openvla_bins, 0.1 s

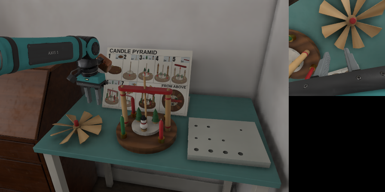R -207 19 945, 4 88 47, -92 -15 37, 36. Camera 1394, -4 -88 -48

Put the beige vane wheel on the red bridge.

113 138 127 129 129 128 83
